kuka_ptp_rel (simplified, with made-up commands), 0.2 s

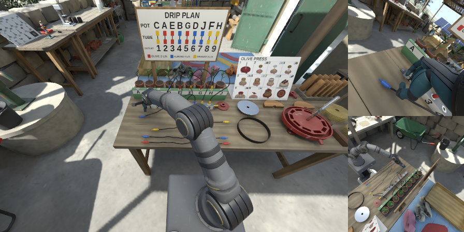R joints -31 43 7 73 -16 26 34, 556 359 919, -6 18 -98, 96 27 -1, 12, tips 15 22 90, 15 57 91, 5 37 62. Torso joints 523. Base. Head 1 50. Camera 17 161 1490, 64 1 -77, 2 -100 0

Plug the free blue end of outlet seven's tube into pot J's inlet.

PTP_REL {A1 -1.79, A2 1.84, A3 -1.77, A4 0.09, A5 -0.55, A6 -2.01, A7 2.43}
GRIP(12.1)
